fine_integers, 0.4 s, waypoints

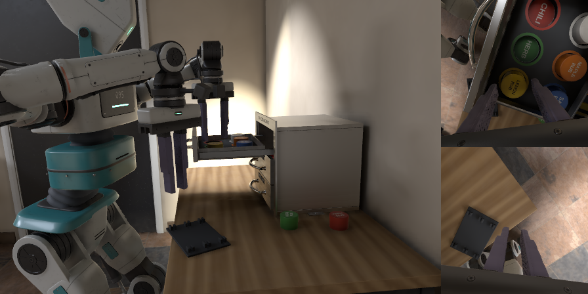R 420 -294 209, 1 0 -100, -51 -86 -1, 22. L 424 74 252, 0 0 -100, 70 72 0, 64. Base. Camera 648 -908 417, -20 96 -20, 98 20 -4
41955,-29390,20918,-30264,8232,-111,2213,42403,7414,25206,-11836,-29079,-34,6362,0,0,0

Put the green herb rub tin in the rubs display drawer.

41927,-33273,20918,-30294,8239,-111,2213,40812,15255,27206,-11798,-29159,-11,6362,0,-1,-3
